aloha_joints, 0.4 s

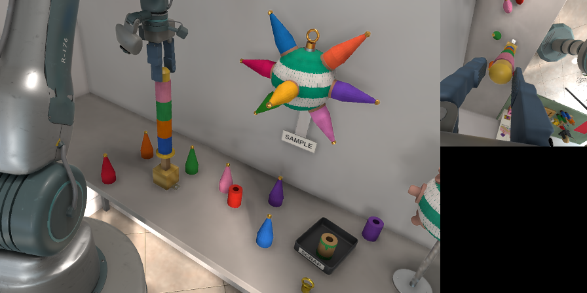R joints -24 27 92 0 61 -74, 551 236 409, 1 0 -100, -99 -14 -1, 50. Torso joints 312. Base. Camera -108 -385 799, 70 43 -57, 56 -83 7
[-0.426, 0.466, 1.600, -0.001, 1.064, -1.285, 0.56, 0.312, 0.000, 0.000, 0.000]

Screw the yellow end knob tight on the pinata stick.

[-0.391, 0.476, 1.583, -0.004, 1.074, -2.262, 0.56, 0.312, 0.000, 0.000, 0.000]
